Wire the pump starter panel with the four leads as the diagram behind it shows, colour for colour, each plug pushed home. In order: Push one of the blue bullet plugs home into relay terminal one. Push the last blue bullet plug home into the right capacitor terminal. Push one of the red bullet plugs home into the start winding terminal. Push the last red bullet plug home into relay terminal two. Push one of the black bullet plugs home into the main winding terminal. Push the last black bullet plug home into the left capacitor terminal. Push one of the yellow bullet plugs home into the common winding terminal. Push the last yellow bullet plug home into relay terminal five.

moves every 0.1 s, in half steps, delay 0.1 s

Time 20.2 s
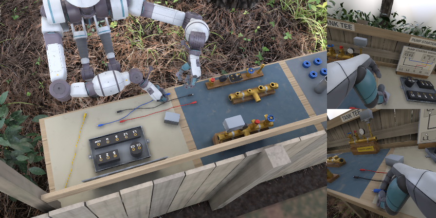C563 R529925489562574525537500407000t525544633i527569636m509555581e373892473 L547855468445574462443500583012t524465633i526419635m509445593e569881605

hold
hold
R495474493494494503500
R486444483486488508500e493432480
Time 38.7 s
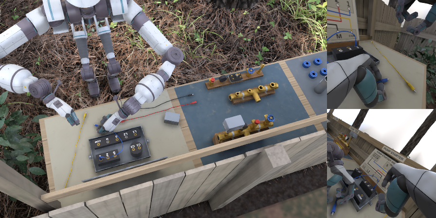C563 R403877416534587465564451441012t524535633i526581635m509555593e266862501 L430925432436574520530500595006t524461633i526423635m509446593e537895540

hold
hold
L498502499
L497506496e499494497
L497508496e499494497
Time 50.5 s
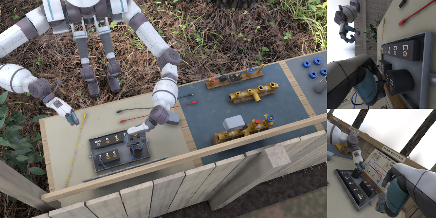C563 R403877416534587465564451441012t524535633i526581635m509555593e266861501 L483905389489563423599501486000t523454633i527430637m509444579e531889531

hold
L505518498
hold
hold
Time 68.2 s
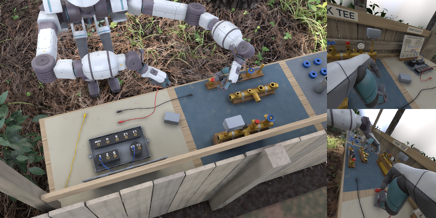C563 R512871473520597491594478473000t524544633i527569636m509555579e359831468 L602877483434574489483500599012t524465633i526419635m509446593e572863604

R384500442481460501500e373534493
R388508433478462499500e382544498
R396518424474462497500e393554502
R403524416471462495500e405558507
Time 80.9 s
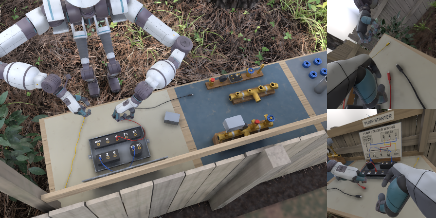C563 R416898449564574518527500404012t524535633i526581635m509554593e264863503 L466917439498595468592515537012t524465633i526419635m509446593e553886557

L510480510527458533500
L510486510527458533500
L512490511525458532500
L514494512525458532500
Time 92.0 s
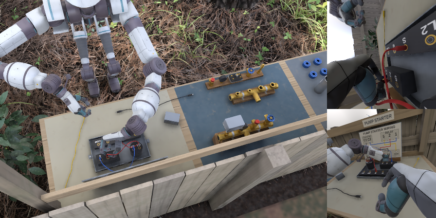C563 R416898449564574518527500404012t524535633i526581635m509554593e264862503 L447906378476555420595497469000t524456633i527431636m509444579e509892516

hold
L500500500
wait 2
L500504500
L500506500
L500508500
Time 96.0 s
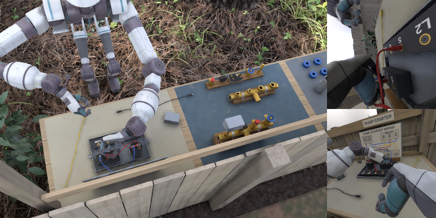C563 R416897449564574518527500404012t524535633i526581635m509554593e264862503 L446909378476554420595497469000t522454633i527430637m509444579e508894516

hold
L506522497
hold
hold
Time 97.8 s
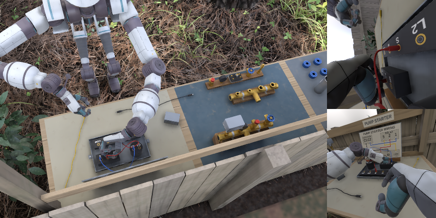C563 R416897449564574518527500404012t524535633i526581635m509554593e264862503 L447910377475554420595497469000t522453633i527430638m509444578e508894517

L506512497t504490494i503512491m500501506
L503506499t503506500i500495496m500502512
L500502500t502512502i499489498m500500510
L500500500t502513502i498489499m499500507
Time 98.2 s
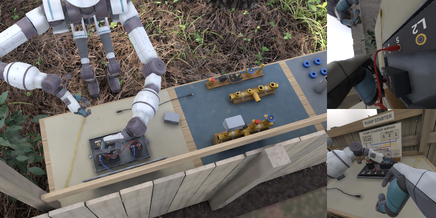C563 R416898449564574518527500404012t524535633i526581635m509554593e265862503 L447911377476555420595497469000t524455632i527427634m509446587e509894517

Lt501508500m499500504
Lt500502499i500498500
R503500502 L500498504m500500501
R527500508 L508490527
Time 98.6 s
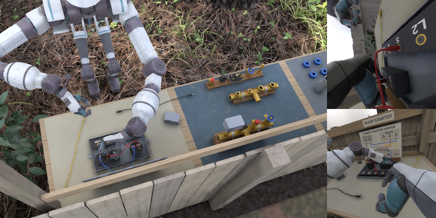C563 R416897449564574518527500404012t524535633i526581635m509554593e264862503 L447910377476555420595496469013t524465633i526418635m508446593e509894517

R559498517e538504461 L518478554503498504500i500501500
R592498528e566504438 L533466573516484513500
R612498533 L542456581529472525500e585500561
R617498536 L552448584535466531500
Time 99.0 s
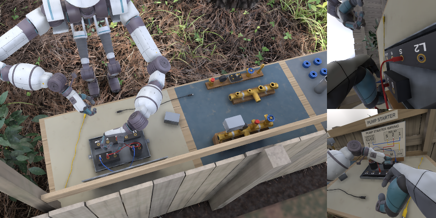C563 R429897453564574518527500404012t524535633i526581635m509554593e277864492 L451905389479559422597504477013t524465633i526419635m508446593e523896527

R617496536 L562442582536466534500
R617500536e608518434 L572444581534468530500
R617502536e616512439 L582446578530472528500
R618500534e620512445 L590450577526476524500
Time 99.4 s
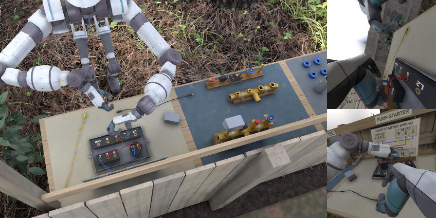C563 R454897460564574519527501404012t524535633i526581635m509554593e299867478 L465894406482572433596527504013t524465633i526419635m508446593e540892542

R617502536e623516452 L593454575522478522500
R617502536e624514459 L593452572519480520500e564474579
R617504536e626512467 L595456571518482517500e558474580
R617504536e626510474 L595456571516484516500e552474579
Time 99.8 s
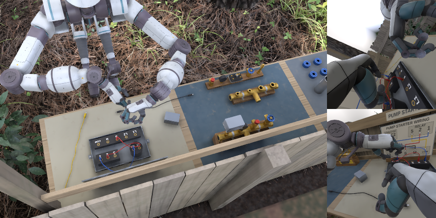C563 R478897468564574519527501404012t524535633i526581635m509554593e325869469 L484884422481579441589539524013t524465633i526419635m508446593e553887559

R617506537e627512481 L598460571516486513500e548476579
R617506536e626510488 L599462569516488513500e543476579
R617508536e626510495 L599460569514488512500e539474579
R616510535e624510503 L599462569512488511500e534474579
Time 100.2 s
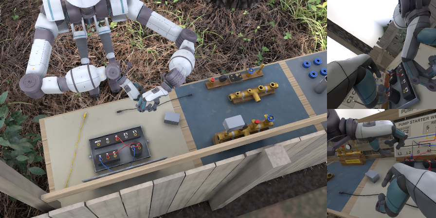C563 R503898475564574519527501404012t524535633i526581635m509554593e351871466 L504876437479582448581545538013t524465633i526419635m508446593e562882575

R615512536e620510510 L599464569512488511500e531474579
R616516535e619510516 L599466569512490511500
R616520535e618512522 L601466570511490509500
R614526534e615516528 L601466570510490508500
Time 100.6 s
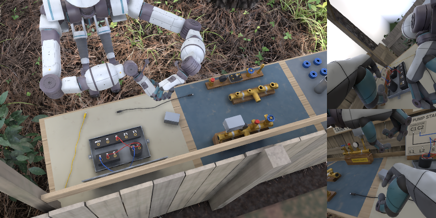C563 R527901482564575519527501404012t524535633i526581635m509554593e376873469 L525868451476585452574548548013t524465633i526419635m508446593e568877591

R611532534e610520534 L601466570510490508500
R606544532e602526539 L602466568511490509500
R596554528e591530542 L602466568510492508500
R567560519e564532533 L599468569506496506500
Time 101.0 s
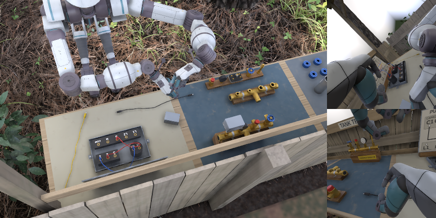C563 R550909489564575519527501404012t524535633i526581635m509554593e398878477 L546861466474586456567548556013t524465633i526419635m508446593e571871605

R536552509e532530520 L598468566
R511534501 L578474553
R501516498 L553482536
L528492520
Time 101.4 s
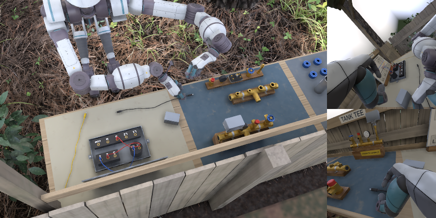C563 R557917492564574518527500404012t524535633i526581635m509554593e403882480 L564855479473586457565549558013t524465633i526419635m508446593e572868612

L512498507
hold
L501500498
hold
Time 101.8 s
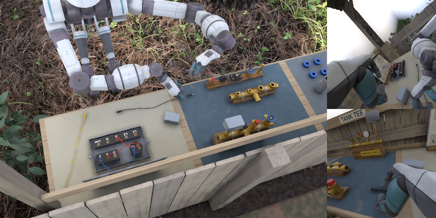C563 R557918491564574518527500404012t524535633i526581635m509554593e402882480 L566854481473586457566549558013t524465633i526419635m508446593e572867612

hold
R509504500
R518510501
R528516499
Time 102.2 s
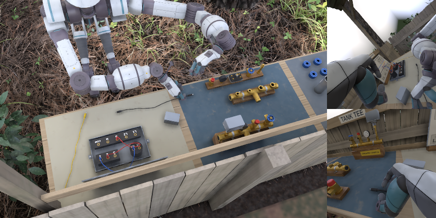C563 R559919491564574518527500404012t524535633i526581635m509554593e404883481 L566854481473587457566549558013t524465633i526419635m508446593e572867612

R530520499500498500500
R530522496e523504515
R527522492498498499500e520504513
R520518493e515504511
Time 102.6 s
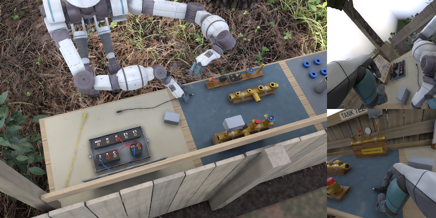C563 R565923491564574519528500404012t524535633i526581635m509554593e409884484 L567854481473586457566549558013t524465633i526419635m508446593e572867612

R511516492
R506508494
R503506499
R502504501
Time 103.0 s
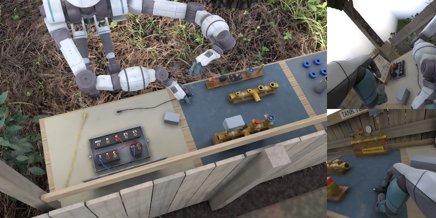C563 R566925490564574519529500404012t524535633i526581635m509554593e410885485 L566854481473586457566549558013t524465633i526419635m508446593e572867612

hold
hold
hold
R500498500
R502492501
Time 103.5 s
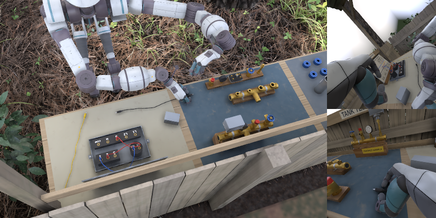C563 R566925490564574519529500404012t524536633i526581635m509554593e410885485 L566854481473586457566549558013t524465633i526419635m508446593e572867612

hold
R502498501
R502504501
R502508501
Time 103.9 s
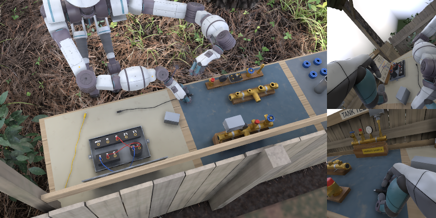C563 R567924490564574519528500404012t524535633i526581635m509554593e410885485 L567854481473586457566549558013t524465633i526419635m508446593e572867612

R500508500
hold
hold
hold
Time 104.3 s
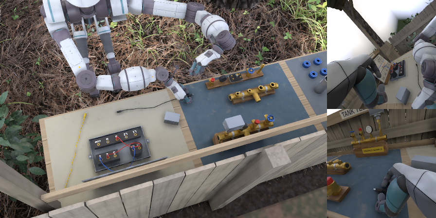C563 R567925490564574519528500404012t525535633i526581635m509554593e410885485 L566854481473586457566549558013t524465633i526419635m508446593e572867612

Rt499503500i500496500
Rt500504500i501495500
Ri501495500
Rt499503500i500495500
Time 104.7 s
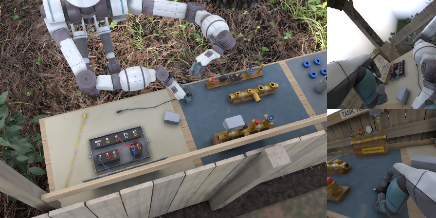C563 R567925490564574519528500404007t525538633i526577635m509554593e410885485 L566854481473586457566549558013t524465633i526419635m508446593e572867612

Rt499502500i500495500
Rt499502500i500495500
Rt499503500i501495500
Rt499504500i501495500
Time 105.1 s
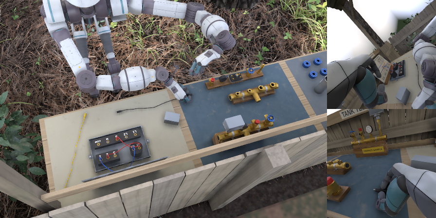C563 R567925490564574519528500404002t525540633i527571636m509554592e410885485 L566854481473586457566549558013t524465633i526419635m508446593e572867612

Rt499504500i501495500
Rt499501499i500498499
Rt500505498i501495497m500500498
Rt500508496i501492495m500499496
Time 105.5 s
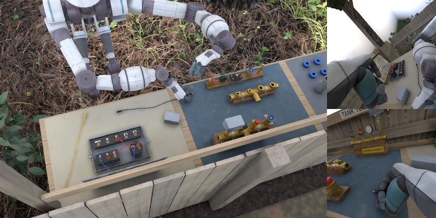C563 R567925490564574519528500404000t525542633i528568636m509554592e410885485 L566854481473586457566549558013t524465633i526419635m508446593e572867612

Rt500510496i501491495
Rm500500496
Rm500500496
Rm500500496
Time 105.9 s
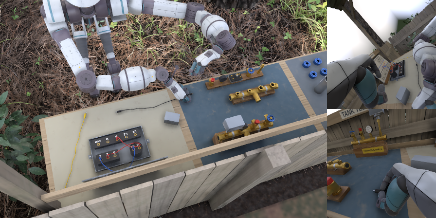C563 R567925490564574519528500404000t525542633i527568635m509554587e410885485 L566854481473586457566549558013t524465633i526419635m508446593e572867612

Rm500500496
hold
Rm500500496
hold
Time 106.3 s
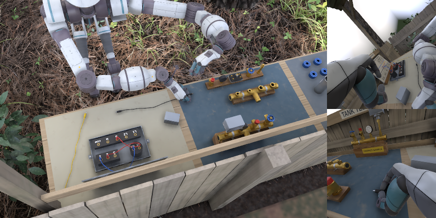C563 R567925490564574519528500404000t525542633i527568635m509554583e410885485 L566854481473586457566549558013t524465633i526419635m508446593e572867612

hold
Rm500501498
hold
hold
R494476499494494503500
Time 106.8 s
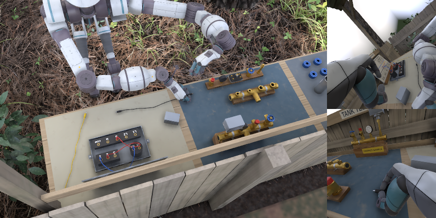C563 R567925490564574519528500404000t525542633i527568635m509555579e410885485 L566854481473586457566549558013t524465633i526419635m508446593e572867612

R483448497485488510500e493442480
R470416497474478518500e484404471
R459402495467470523500t501508497i502492496m500501499e476384469
R447394493462464527500t501509496e465374469
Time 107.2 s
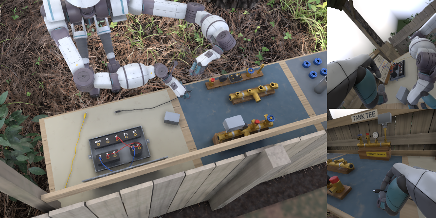C563 R561911489554583514542488410000t524543633i527568636m509555579e407869480 L567854481473586457566549558013t524465633i526419635m508446593e572867612

R436398492462462527500e457374471
R425402486467460527500i501491495e438382472
R417410484472460526500e429392476
R408418481476460523500e414404477
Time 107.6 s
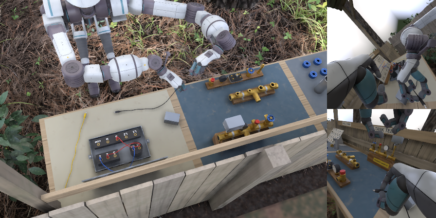C563 R545892486535594503567477429000t524543633i527568636m509556578e396845474 L567854481473586457566549558013t524465633i526419635m508446593e572867612

R401430481478462520500e406418480
R393444475481462517500e393438479
R390454471483462514500e386454482 Le500498500
R387466465485464510500e381470484
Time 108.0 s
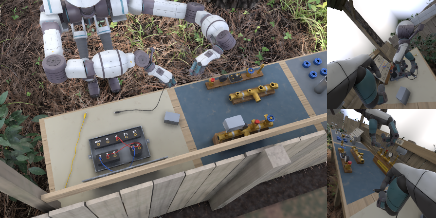C563 R523880481524597495585477453000t524543633i527568636m509556578e375831470 L567854481473586457566549558013t524465633i526419635m508446593e572867612

R384472461486464508500e374482487
R382482457485464506500e372498491
R384490454485466503500e372510495
R386496446484466500500e374518501
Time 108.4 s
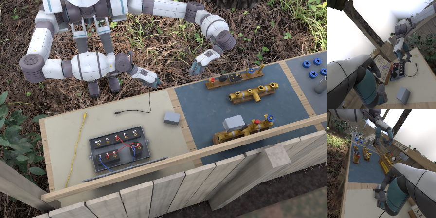C563 R500876473522597489595476479000t524543633i527568636m509556578e349830468 L566854481473586457566549558013t524465633i526419635m508446593e572867612

R389498440482466499500e377522507
R392506435480466498500e385534509
R396512428479468497500e395544512
R403516419474468497500e405554514 L500500500
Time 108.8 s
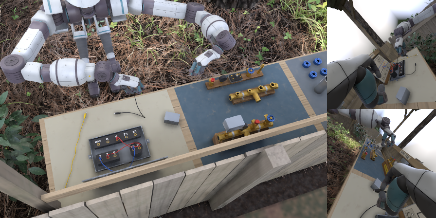C563 R478876459527594480596473505000t524543633i527568636m509556578e324836470 L566854481473586457566549558013t524465633i526419635m508446593e572867612

R412520412472468496500e416560515
R419526407471468495500e433568513
R426526402468468496500e445570513
R433534399465468497500e463572509
